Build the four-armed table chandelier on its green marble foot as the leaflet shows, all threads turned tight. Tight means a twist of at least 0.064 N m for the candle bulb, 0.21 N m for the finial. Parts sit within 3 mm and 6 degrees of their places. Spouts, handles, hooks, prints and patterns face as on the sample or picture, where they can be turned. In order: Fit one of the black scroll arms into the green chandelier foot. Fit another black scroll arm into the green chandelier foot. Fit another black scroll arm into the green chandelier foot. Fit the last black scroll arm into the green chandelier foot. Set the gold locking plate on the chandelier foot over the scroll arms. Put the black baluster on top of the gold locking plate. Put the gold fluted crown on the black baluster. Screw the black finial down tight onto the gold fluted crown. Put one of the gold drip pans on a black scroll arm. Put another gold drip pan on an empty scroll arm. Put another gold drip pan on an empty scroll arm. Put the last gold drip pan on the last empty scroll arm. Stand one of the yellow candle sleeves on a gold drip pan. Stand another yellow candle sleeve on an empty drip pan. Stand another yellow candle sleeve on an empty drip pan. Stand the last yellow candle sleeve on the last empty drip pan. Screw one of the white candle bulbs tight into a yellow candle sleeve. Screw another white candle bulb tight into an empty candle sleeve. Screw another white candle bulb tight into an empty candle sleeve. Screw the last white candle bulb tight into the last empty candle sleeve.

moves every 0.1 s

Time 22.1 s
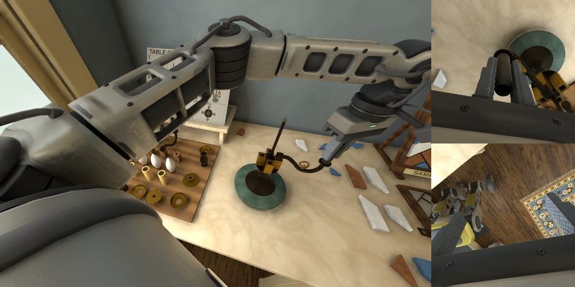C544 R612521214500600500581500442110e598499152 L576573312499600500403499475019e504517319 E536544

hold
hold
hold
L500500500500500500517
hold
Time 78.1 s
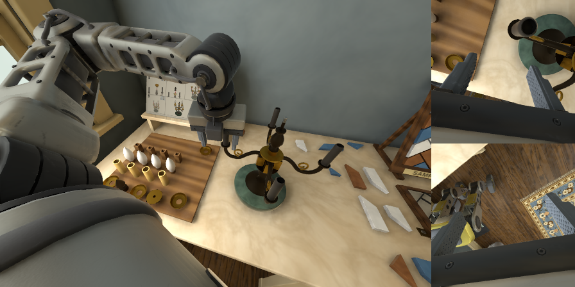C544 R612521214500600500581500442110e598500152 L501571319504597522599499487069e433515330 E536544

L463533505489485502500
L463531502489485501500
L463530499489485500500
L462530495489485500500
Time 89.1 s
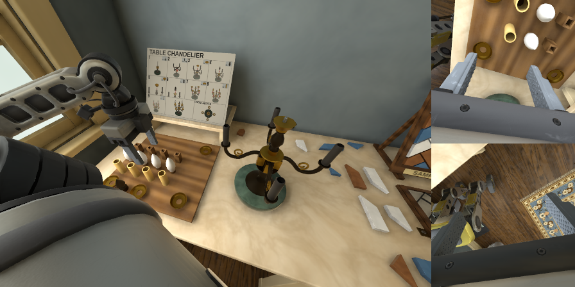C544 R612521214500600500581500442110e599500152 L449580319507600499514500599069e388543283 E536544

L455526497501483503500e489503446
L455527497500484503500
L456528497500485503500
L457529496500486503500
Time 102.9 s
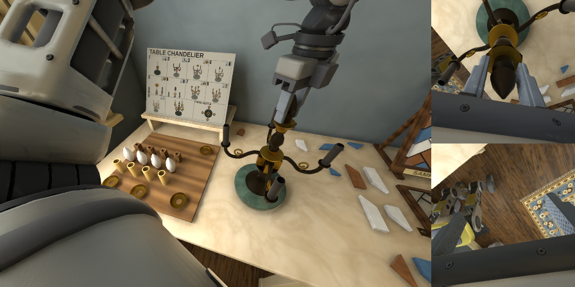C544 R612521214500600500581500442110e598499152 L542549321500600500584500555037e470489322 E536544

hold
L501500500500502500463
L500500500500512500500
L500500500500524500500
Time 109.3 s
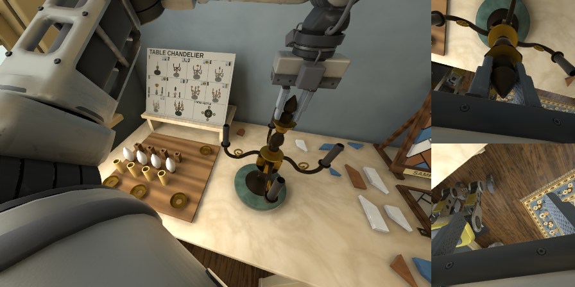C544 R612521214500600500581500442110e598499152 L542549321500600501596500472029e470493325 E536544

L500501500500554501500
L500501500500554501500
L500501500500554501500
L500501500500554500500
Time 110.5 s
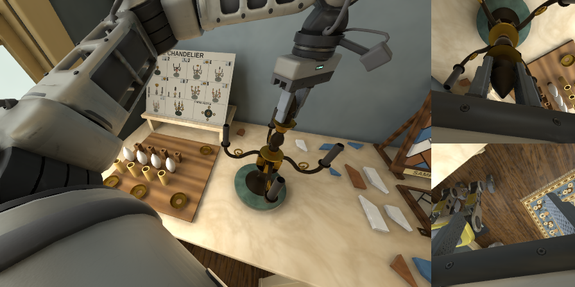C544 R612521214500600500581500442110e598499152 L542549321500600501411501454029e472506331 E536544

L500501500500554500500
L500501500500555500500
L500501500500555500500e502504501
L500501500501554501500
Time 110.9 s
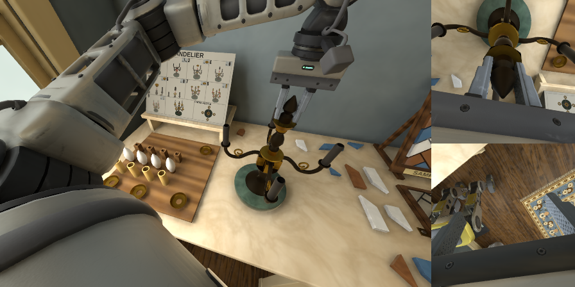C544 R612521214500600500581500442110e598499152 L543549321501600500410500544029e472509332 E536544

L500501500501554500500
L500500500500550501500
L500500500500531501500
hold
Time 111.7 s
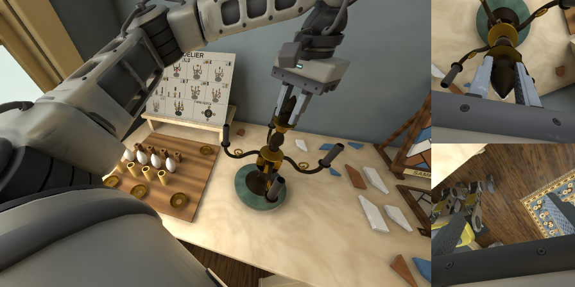C544 R612521214500600500581500442110e598499152 L542549321500600500448500585033e473512333 E536544

L500500500500475500508
L500500501500461500500
L500500500500451500500e498492498
L500500500500447500500
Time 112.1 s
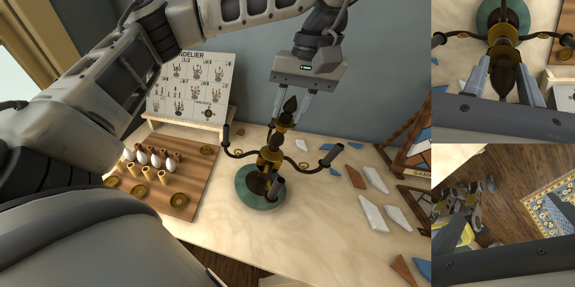C544 R612521214500600500581500442110e598499152 L542549321500600500407500538037e473510332 E536544

L500500500500446500500
L500500500500446500500
L500500500500446499500e497492498
L500500500500446499500
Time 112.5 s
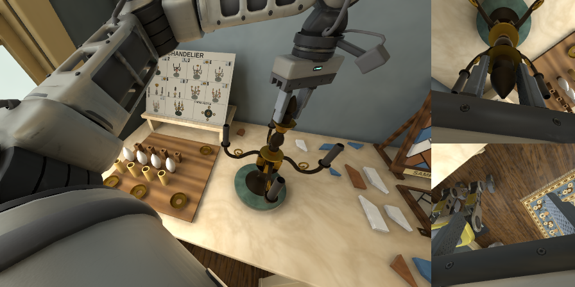C544 R612521214500600500581500442110e598499152 L542549321500600501410501457037e472507331 E536544

L500500500500446500500
L500500500500446500500e499490496
L500500500500446500500
L500499500500446499500
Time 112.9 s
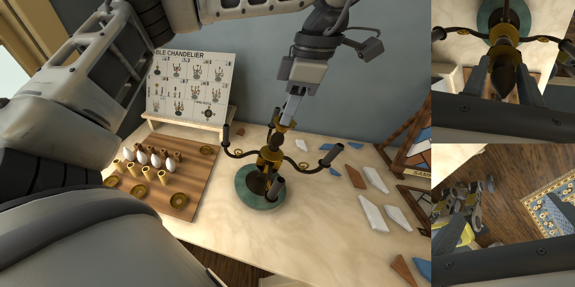C544 R612521214500600500581500442110e598499152 L542549321500600501470501405037e471503330 E536544

L500500500500446499500
L500500500500446500500e497490496
L500500500500446500500
L500500500500446500500
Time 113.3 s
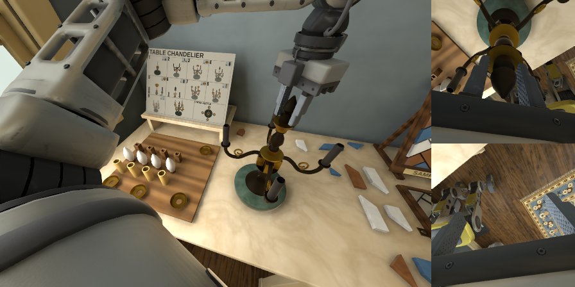C544 R612521214500600500581500442110e598499152 L542549321500600501550501413037e471499328 E536544

L500500500500446499500
L500500500500446499500e498488494
L500500499500446500500
L500500500500446500500
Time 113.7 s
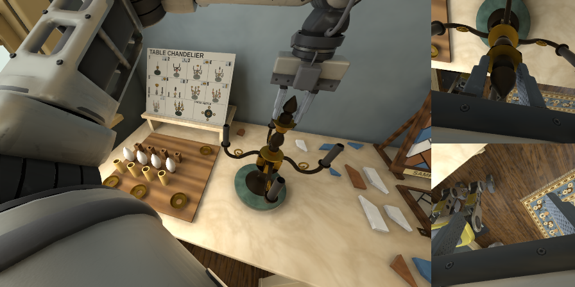C544 R612521214500600500581500442110e598500152 L542549321500600501598500478037e470494326 E536544

L500500500500446500500
L500500500500446500500
L500499500500450499500e500487491
L500500500500469499500
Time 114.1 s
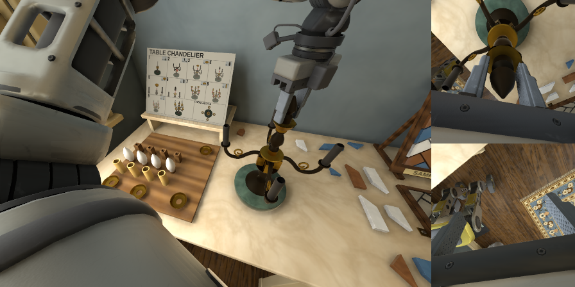C544 R612521214500600500581500442110e598499152 L542549321500600501586499551037e470489322 E536544

hold
L500500500
L500500500500500500500
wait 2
L500500500500512500463
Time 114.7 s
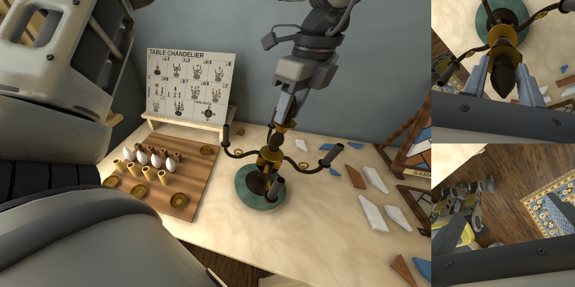C544 R612521214500600500581500442110e598499152 L542549321500600501584499555037e470489322 E536544

L500500500500525501500
L500500500500538501500
L500500500500549500500
L500500500500553501500
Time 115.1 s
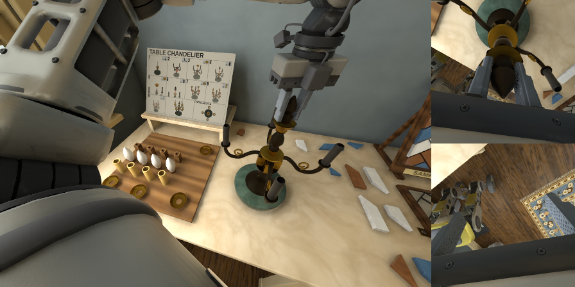C544 R612521214500600500581500442110e598499152 L542549321500600501600500502029e470493325 E536544

L500500500500554501500
L500500500500554501500e501509505
L500500500500554501500
L500500500500554501500
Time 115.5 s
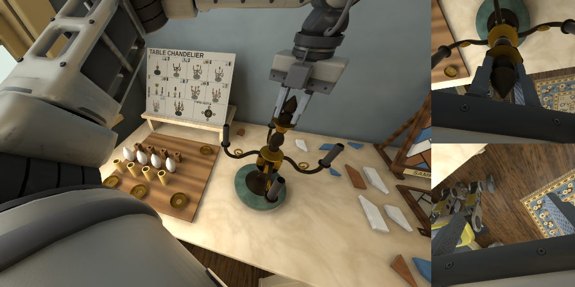C544 R612521214500600500581500442110e598499152 L542549321500600501570500428029e470497327 E536544

L500500500500554501500
L500500500501554500500
L500500500501554500500e500506503
L500500500501554500500
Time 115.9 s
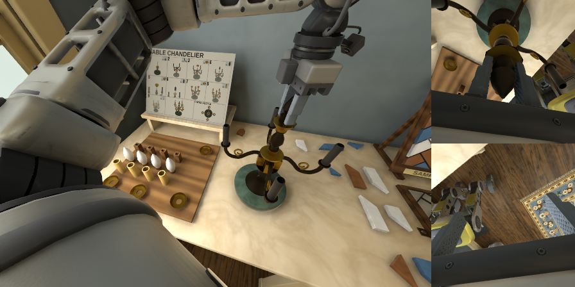C544 R612521214500600500581500442110e598500152 L542549321500600500494500400029e471502329 E536544

L500500500501554500500
L500500500501554500500
L500500500501554500500
L500500500501554500500e501506502
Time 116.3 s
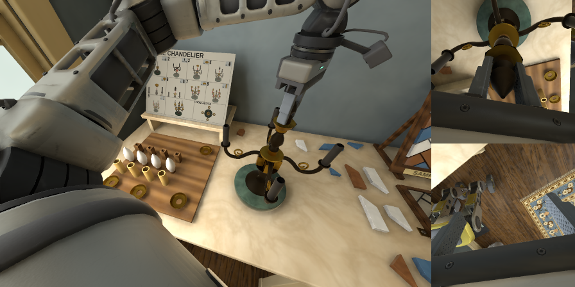C544 R612521214500600500581500442110e598500152 L542549321500600501423501436029e472506331 E536544

L500500500500554500500
L500500500500554500500
L500500500500554500500
L500500500500554501500
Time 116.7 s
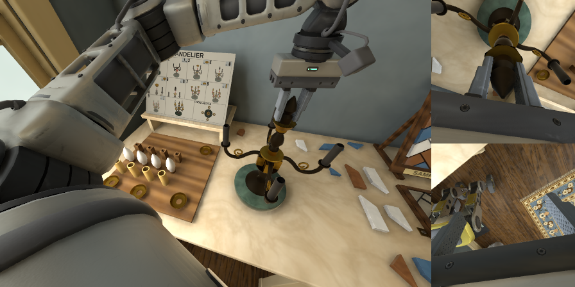C544 R612521214500600500581500442110e598500152 L542549321501600500401501514029e472509332 E536544

L500500500501554501500e502504501
L500500500501554501500
L500500500500551501500
L500500500500532501500
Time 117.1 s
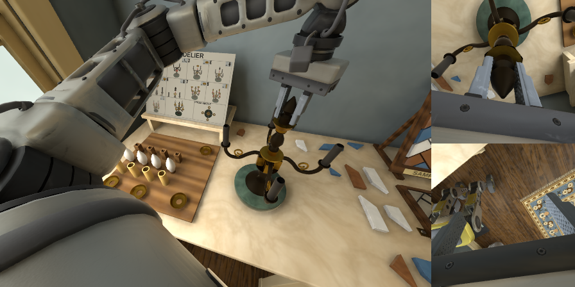C544 R612521214500600500581500442110e599500152 L543550321501600500434500575029e473512333 E536544

hold
hold
hold
L500500500501489500510
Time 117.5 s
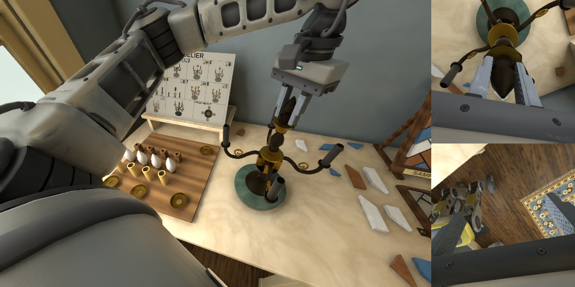C544 R612521214500600500581500442110e599500152 L543550321500600500449500586029e473513333 E536544

L500500500501475500508
L500500500500461500500e498493498
L500500500500451500500
L500500501500447500500
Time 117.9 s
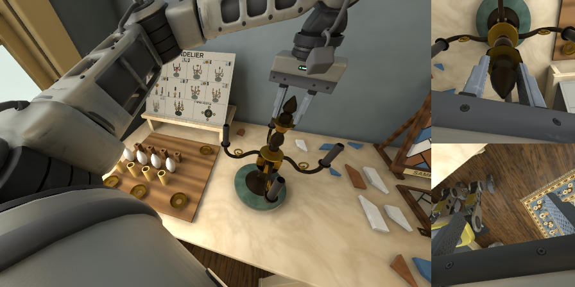C544 R612521214500600500581500442110e598499152 L542549321500600501417500555037e473510332 E536544

L500500500500447499500
L500500500500446499500e497491498
L500500500499446500500
L500500500499446500500
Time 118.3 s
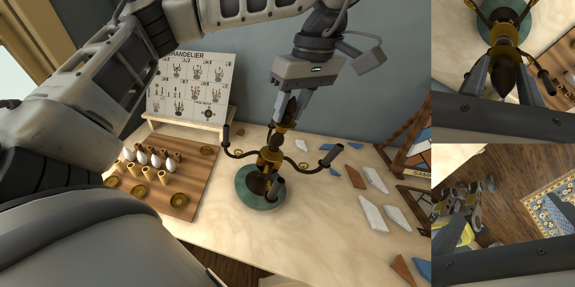C544 R612521214500600500581500442110e599500152 L543550321500600501406500467037e472507331 E536544

L500500500500446500500
L500500500500446499500e498489496
L500500500500446499500
L499499500500446500500
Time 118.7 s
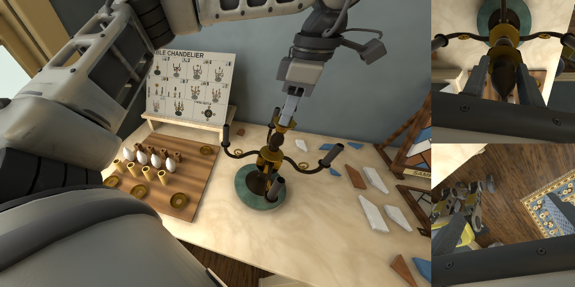C544 R612521214500600500581500442110e598500152 L543549321500600501461501408037e471503330 E536544

L500500500500446500500
L500500500500446500500
L500500500500447500500
L500500500500447499500e498489495
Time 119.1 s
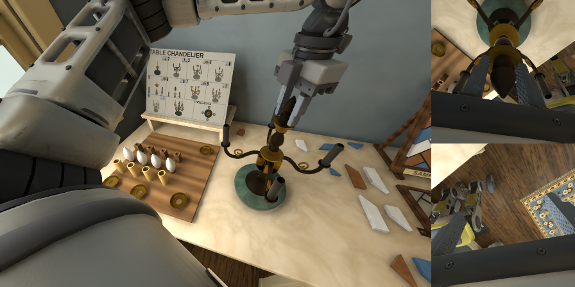C544 R612521214500600500581500442110e598500152 L542549321500600501540501409037e471500328 E536544

L500500500500446499500
L500500500500446500500
L500500500500446500500
L500500500500446500500
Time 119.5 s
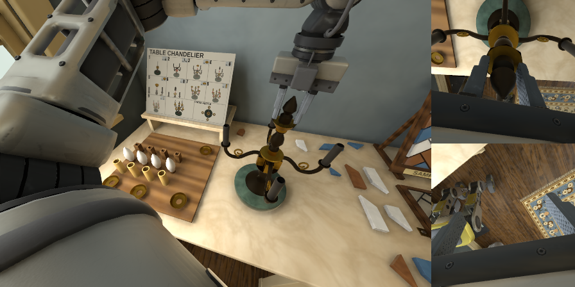C544 R612521214500600500581500442110e598500152 L542549321500600501595500468037e470495326 E536544

L500500499500446500500e500487492
L500500500500446500500
L500499500500450499500
L500500500500469499500
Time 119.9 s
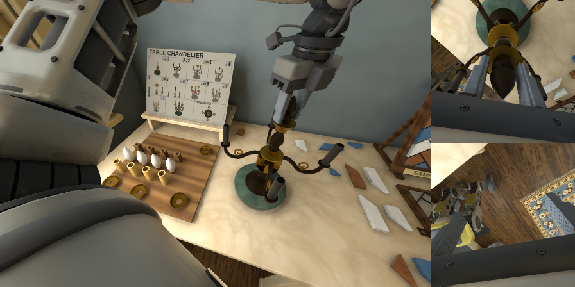C544 R612521214500600500581500442110e598500152 L542549321500600501589500546037e470490323 E536544

hold
hold
hold
L500500500500511500463
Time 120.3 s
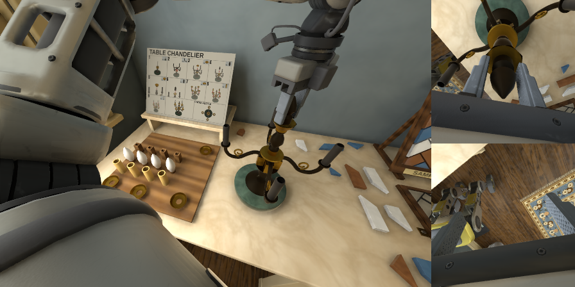C544 R612521214500600500581500442110e598499152 L542549321500600501584499554037e470490323 E536544

L500500500500525501500
L500500500500539501500
L500500500500549500500
L500500500500553500500e500509506
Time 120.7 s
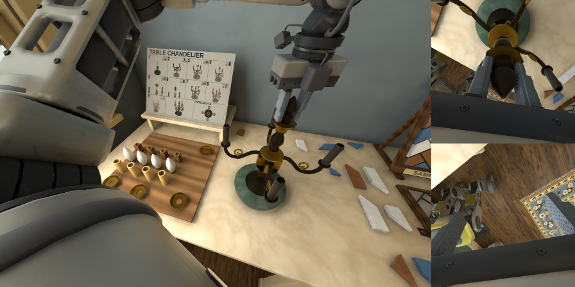C544 R612521214500600500581500442110e598499152 L542549321500600501600500501029e470493325 E536544

L500500500500554501500
L500500500500554501500
L500500500500554501500
L500500500500554501500
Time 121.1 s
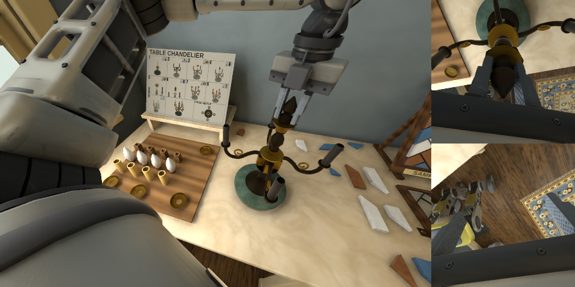C544 R612521214500600500581500442110e598500152 L542550321500600500569500427029e471498328 E536544

L500500500501554501500e501507503
L500500500501554500500
L500500500501554500500
L500500500500554500500
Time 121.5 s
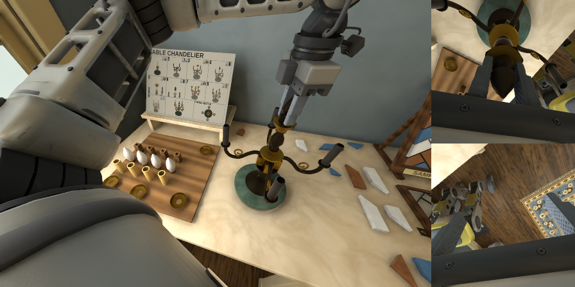C544 R612521214500600500581500442110e598500152 L542550321500600501493501400029e471502329 E536544

L500500500501554501500
L500500500501554501500e501506502
L500500500500554500500
L500500500500554500500
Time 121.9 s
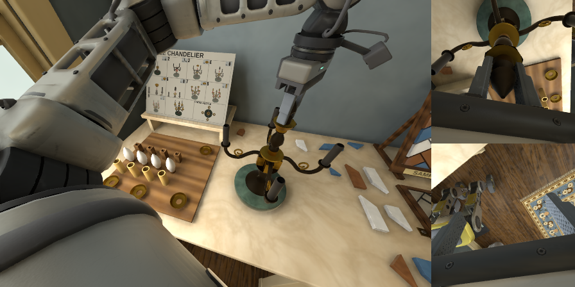C544 R612521214500600500581500442110e598500152 L542550321500600501422501437029e472506331 E536544

L500500500500554500500
L500500500500554500500e501506502
L500500500500554500500
L500500500500554501500
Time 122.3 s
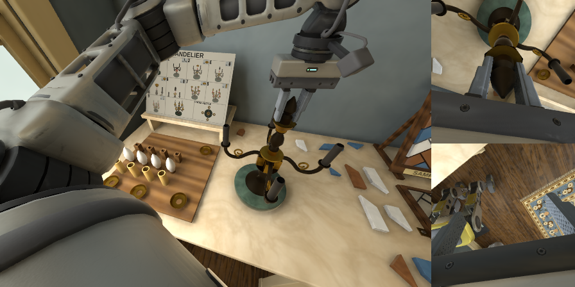C544 R612521214500600500581500442110e598500152 L542550321501600501401501515029e472509332 E536544

L500500500500554501500
L500500500500554501500
L500500500501550501500e500504501
L500500500501531500500
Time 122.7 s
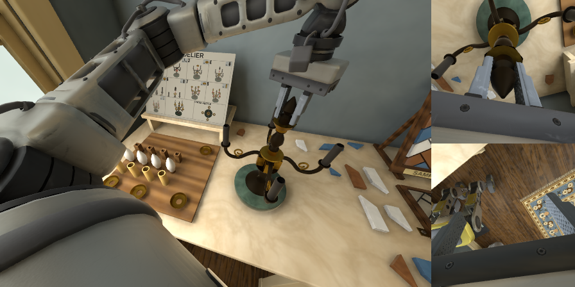C544 R612521214500600500581500442110e598500152 L543550321501600500442500581029e473513333 E536544

L500500500500511500500
L500500500500502501500
hold
L500500500500498500510
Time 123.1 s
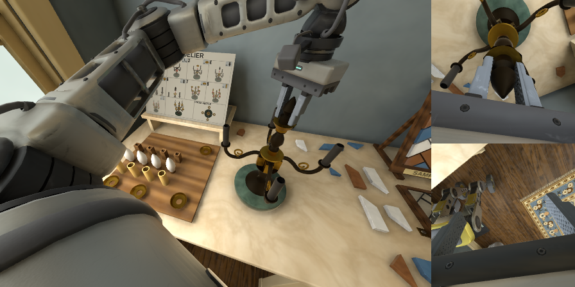C544 R612521214500600500581500442110e599500152 L543550321500600500450500587029e473513333 E536544

L500500500501488500508
L500500500501476500500
L500500500500464500500
L500500500499454500500
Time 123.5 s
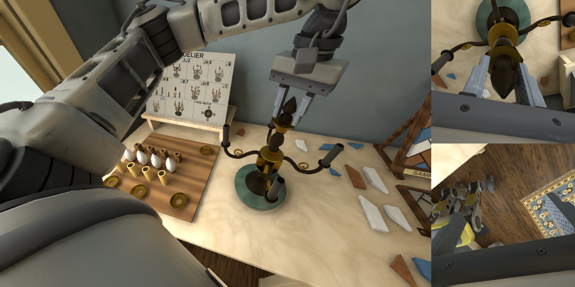C544 R612521214500600500581500442110e598500152 L543550321500600501429500571037e473512332 E536544

L500500501500450500500e497492498
L500500500500450500500
L500499500500450499500
L500500500500449499500
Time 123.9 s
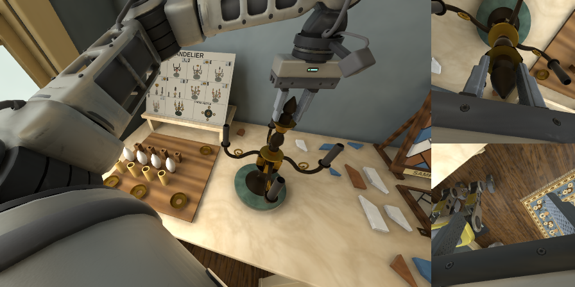C544 R612521214500600500581500442110e598500152 L543550321500600501400500494037e472509332 E536544

L500500500500449499500e497490497
L500500500500449500500
L500500500500449500500
L500500500499449500500
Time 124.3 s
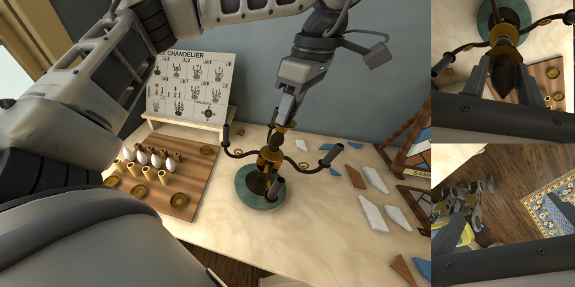C544 R612521214500600500581500442110e598499152 L543550321500600501434501425037e472505331 E536544

L500500500500450499500
L500500500500450499500
L499500500500449500500e498490496
L500500500500449500500
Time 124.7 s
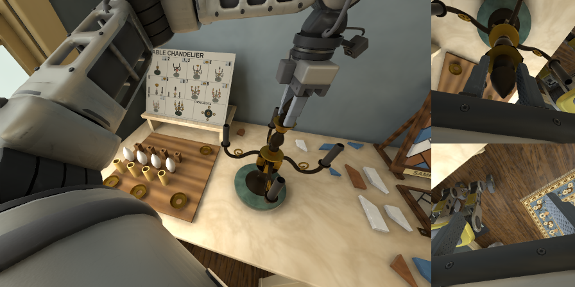C544 R612521214500600500581500442110e598499152 L542550321500600501505501400037e471502329 E536544

L501500500500449500500
L500500500500449500500
L500500500500450499500e498489495
L499500500500450499500
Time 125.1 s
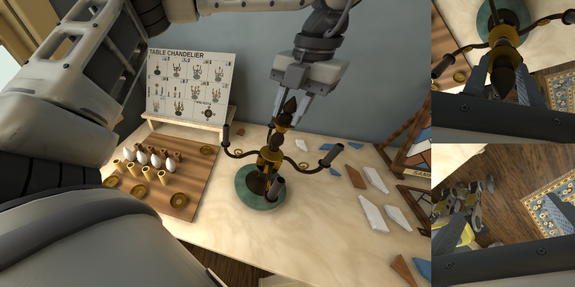C544 R612521214500600500581500442110e598499152 L542550321500600501574501432037e471498327 E536544

L500499500500449500500
L500500500500449500500
L500500500500449500500
L500500499500453500500
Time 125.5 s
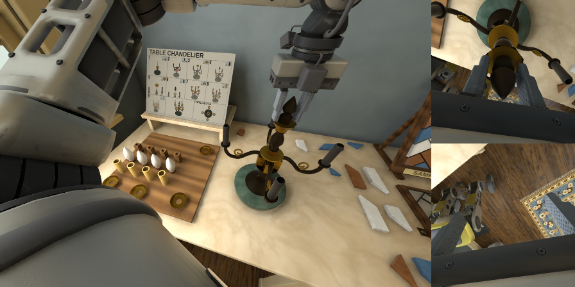C544 R612521214500600500581500442110e598500152 L542550321500600501600500504037e470494325 E536544

L500500500500471499500
L500500500
L500500500500499500500
hold
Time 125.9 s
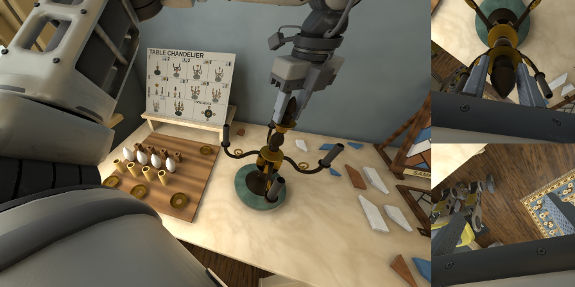C544 R612521214500600500581500442110e598500152 L542550321500600501596500529037e470492324 E536544

L500500500500502500463
L500500500500512500500e500500500
L500500501500524501500
L500500501500538501500
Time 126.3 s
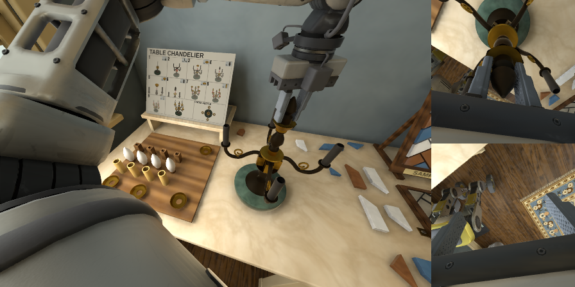C544 R612521214500600500581500442110e598500152 L542550321500600501599500517029e471493325 E536544

L500500501500548500500
L500500501500553500500
L500500501500554501500
L500500501500554501500e501508504
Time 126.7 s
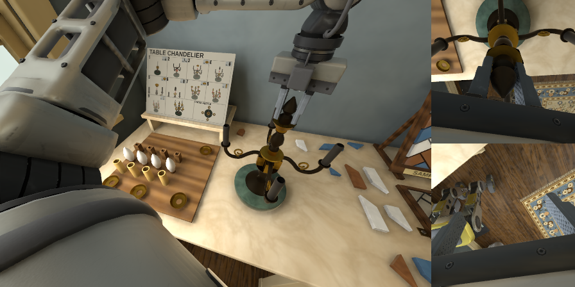C544 R612521214500600500581500442110e599500152 L542550321500600501578500438029e471498328 E536544

L500500501500554500500
L500500501501554500500
L500500501501554500500
L500500500501555500500
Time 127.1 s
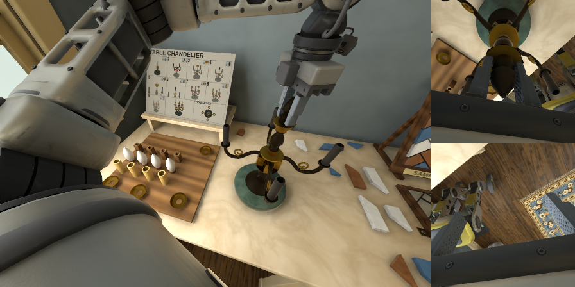C544 R612521214500600500581500442110e598500152 L542550321500600501508501400029e471502329 E536544

L500500500501555501500e502506502
L500500500501554501500
L500500500500554500500
L500500500500555500500
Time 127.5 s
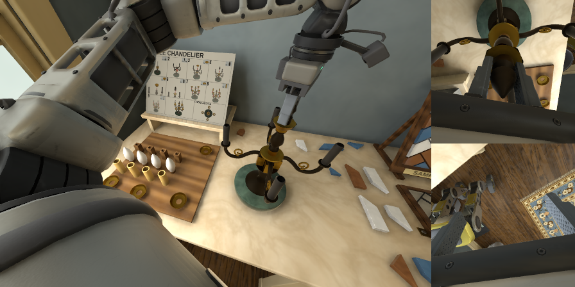C544 R612521214500600500581500442110e598499152 L542550321500600501432501427029e472506331 E536544

L500500500500555500500
L500500500500554500500e501505502
L500500500500554500500
L500500500500555501500
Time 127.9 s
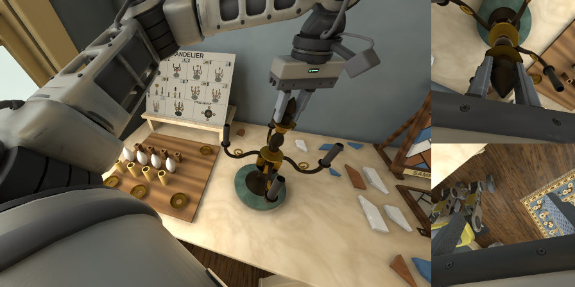C544 R612521214500600500581500442110e598500152 L542550321501600501400501500029e472509332 E536544

L500500500500555501500
L500500500500555500500
L499500499500555500500
L499500499501555501500e502503500
